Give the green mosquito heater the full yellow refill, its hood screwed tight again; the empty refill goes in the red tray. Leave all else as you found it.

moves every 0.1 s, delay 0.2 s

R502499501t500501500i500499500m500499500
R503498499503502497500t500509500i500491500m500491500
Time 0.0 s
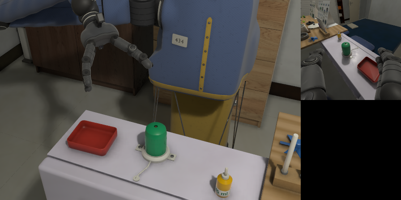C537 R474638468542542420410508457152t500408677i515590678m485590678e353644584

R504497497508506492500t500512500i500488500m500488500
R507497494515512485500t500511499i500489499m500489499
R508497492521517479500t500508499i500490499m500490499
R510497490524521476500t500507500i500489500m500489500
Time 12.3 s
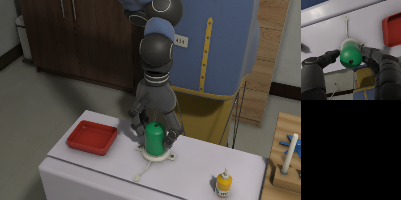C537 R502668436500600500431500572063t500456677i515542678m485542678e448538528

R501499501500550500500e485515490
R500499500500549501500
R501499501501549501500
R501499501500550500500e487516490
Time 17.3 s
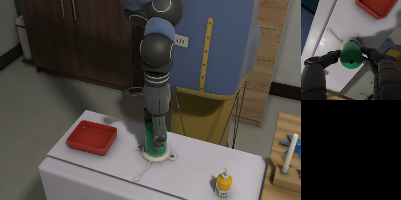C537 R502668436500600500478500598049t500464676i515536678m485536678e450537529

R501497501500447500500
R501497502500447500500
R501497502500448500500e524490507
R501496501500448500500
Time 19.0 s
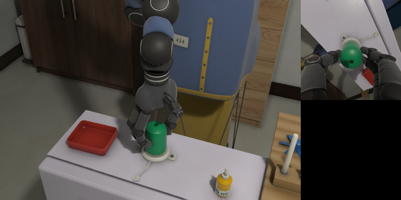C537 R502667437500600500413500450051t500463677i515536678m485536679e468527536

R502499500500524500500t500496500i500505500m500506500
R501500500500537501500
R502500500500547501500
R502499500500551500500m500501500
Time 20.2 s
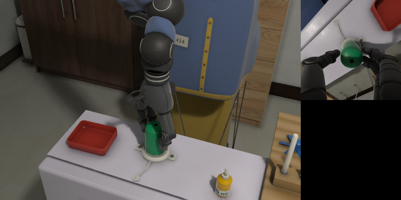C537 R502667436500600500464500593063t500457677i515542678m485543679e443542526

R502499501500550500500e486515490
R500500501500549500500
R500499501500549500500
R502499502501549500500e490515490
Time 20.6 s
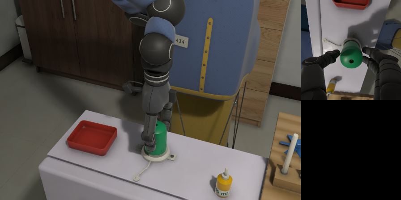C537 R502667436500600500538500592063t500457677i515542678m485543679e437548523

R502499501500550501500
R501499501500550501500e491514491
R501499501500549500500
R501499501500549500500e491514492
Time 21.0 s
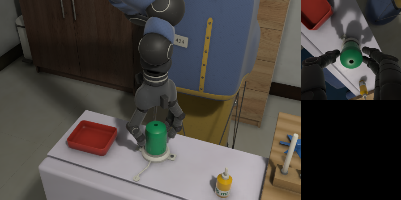C537 R502667436500600500591500542063t500457677i515542678m485543679e431554519

R501499501500550500500
R502498501500550500500
R502499502500549501500e494513492
R502499501500548501500
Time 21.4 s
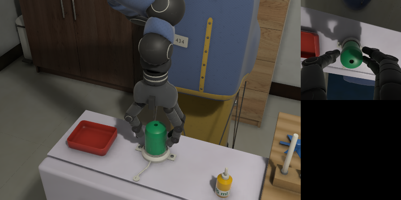C537 R501667436500600500595500469063t500457677i515542678m485543679e427560516

R503499501500546500500e497508495
R501499501500537500500e503496502
R502499501500526500500e508487506
R502498501500514500500
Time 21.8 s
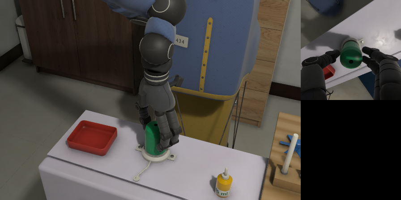C537 R502667436500600500550500414063t500457677i515542678m485543679e425564514

hold
hold
hold
R501499501t500501500i500499500m500498500
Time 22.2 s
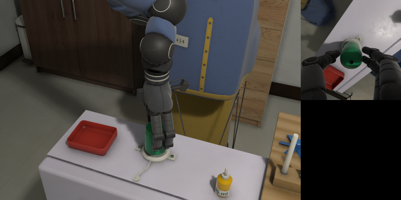C537 R502667437500600500527500404063t500457677i515542678m485543679e427561515

Rt500505500i500495500m500494500
hold
Rt500505500i500494500m500494500
Rt500505500i500494500m500494500
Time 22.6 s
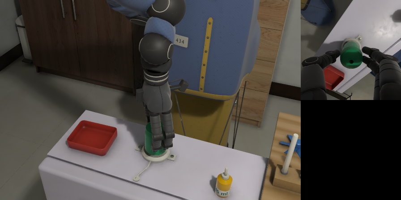C537 R502667437500600500528500404060t500458677i515541678m485541679e427561516

Rt500501499i500499499m500498499
Rt500510498i500493498m500492498
Rt500518495i500487496m500486496
Rt500524493i500482495m500482495
R501498501500494500500i500483496m500482495e507491504
R501498501500483500500i500482496m500481495
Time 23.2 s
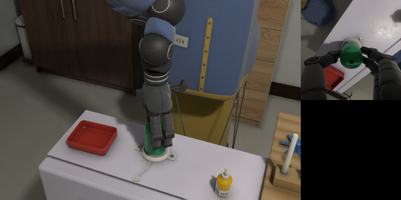C537 R502667437500600500528500404050t500463676i515536678m485536678e427561516

R501498500500470500500e509488506
R501498500500458500500
R501498500500452500500
R501498500500450500500e510488506
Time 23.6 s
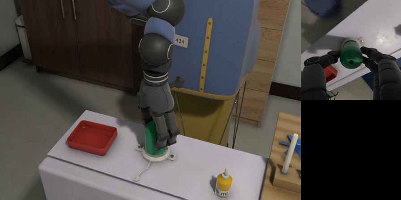C537 R502667437500600500557500418050t500463676i515536678m485535678e430557518

R501498500500449500500
R501498500500449500500e513486507
R501498500500450500500
R502498500500451500500e513487507
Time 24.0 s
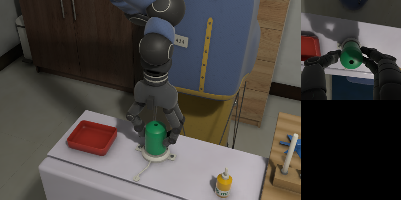C537 R501667436500600500598500480050t500463676i515535678m485535678e434551521

R502497500500450500500
R502498500500450500500e514487508
R502498500500450499500
R502497500500450499500e516487507
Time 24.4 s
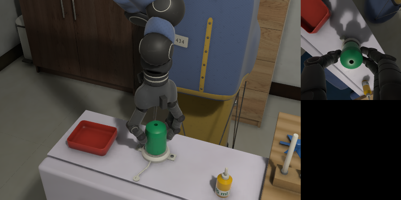C537 R501667436500600500585500552050t500463676i515535678m485535678e440545524

R502497500500450500500
R502498500499449500500
R502497500500448499500e517489508
R502497500500448499500
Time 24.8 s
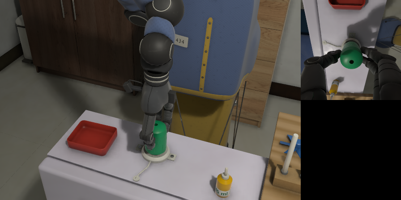C537 R502667436499600500527500596050t500463676i515536678m485535678e448538528

R502497501500448500500
R502497501500448500500e522488506
R502497501500447500500
R502497501500447500500e524490506
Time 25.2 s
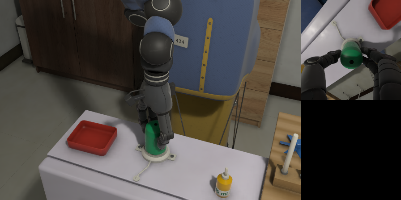C537 R502667436500600500451500587050t500463676i515536678m485536678e456533532

R502497501500447500500
R502496502500448500500
R501496502500450500500e524492506
R501495501500452500500
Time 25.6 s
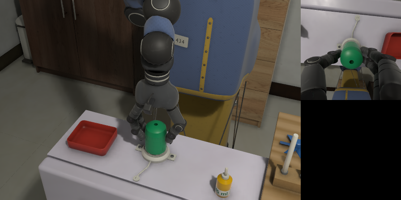C537 R502667436500600500403500525050t500463676i515536678m485536678e466528536

R501495501500459500500e509498501
R501494501500468500500e492503497
R501494501500481500500e488504496
R501495501500493500500
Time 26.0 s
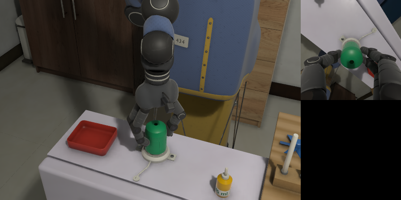C537 R502667436500600500408500460050t500463676i515536678m485536678e474525538

hold
hold
R501496501t500515496i500488497m500488497e496503496
R501498501t500504499i500497499m500497499e491505494
Rt500499500i500501500m500501500e490506494
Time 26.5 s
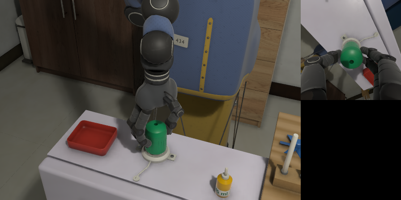C537 R502667436500600500413500450050t500463676i515536678m485536678e471526538

R502498501500503500500t500498500i500502500m500502500e488506493
R502498500500513500500t500497500i500503500m500503500e476512489
R501499500500524500500t500495500i500505500m500505500e466518485
R500500501501537500500
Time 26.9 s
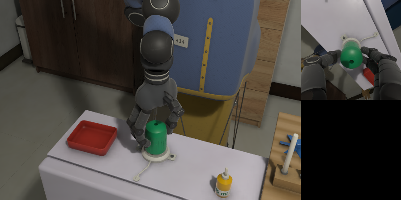C537 R502666437500600500412500452054t500461676i515538678m485538678e467528536

R501500501501548501500
R503499500500551501500i500501500m500501500
R503499500500551501500
R501499500500551501500
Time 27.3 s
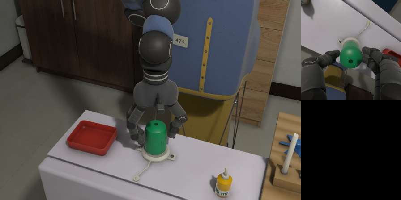C537 R502666436500600500400500502063t500457676i515542678m485542678e454534532

R501499500500550501500e483515489
R501499500500550500500
R501499500500551500500e485515490
R501500500500550501500
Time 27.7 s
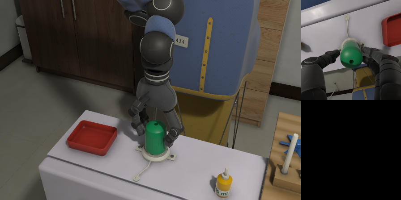C537 R502666436500600500430500571063t500456676i515542678m485542678e445540527

R502499501500550501500
R501499501500551500500e485515490
R500499501500550500500
R501499501500550501500
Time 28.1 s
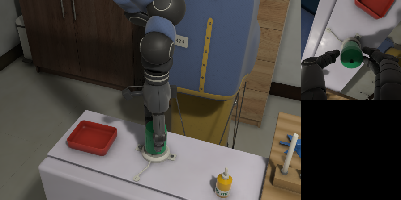C537 R502666436500600500499500600063t500456676i515542678m485542678e438546524

R501500501500550501500e490516490
R501499501500550500500
R501499501500549500500e490514492
R501499501500548501500
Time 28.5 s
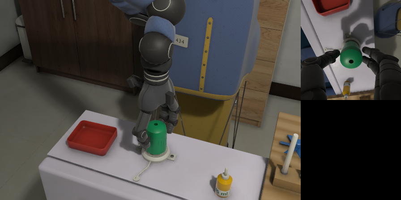C537 R502666436500600500568500573063t500456676i515542678m485542678e433552520

R502499501500548501500
R502499501500548500500e491514492
R501499501500548500500
R501499502500548500500e493512493
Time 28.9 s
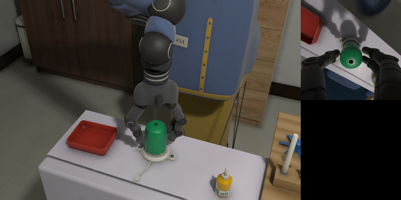C537 R501666436500600500600500508063t500456676i515542678m485542678e429558517

R502499501500541500500e500501499
R502499501500530500500e508489505
R502498501500518500500e508489505
hold
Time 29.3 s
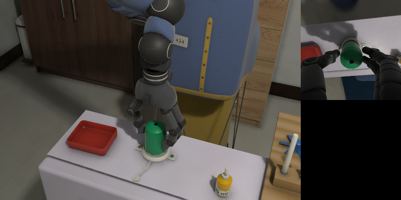C537 R501667436500600500582500443063t500456676i515542678m485542678e426561516

hold
hold
hold
Rt500505500i500495500m500495500
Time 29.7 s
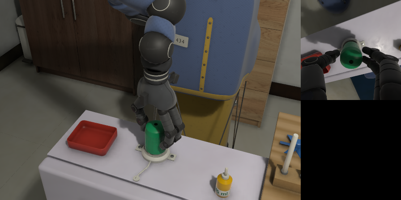C537 R502666437500600500572500431063t500456676i515542678m485542678e428558517

hold
Rt500505500i500495500m500495500
Rt500505500i500495500m500495500
Rt500499500i500495500m500495500
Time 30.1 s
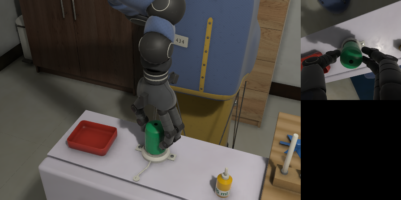C537 R502666437500600500572500431057t500460676i515539678m485539678e428558517

Rt500502500i500498500m500498500
Rt500511498i500492498m500492498
Rt500520495i500487497m500487497
R501499501500496500500t500524493i500483495m500483495
R501499501500486500500
R501498500500474500500t500523493i500482495m500482495
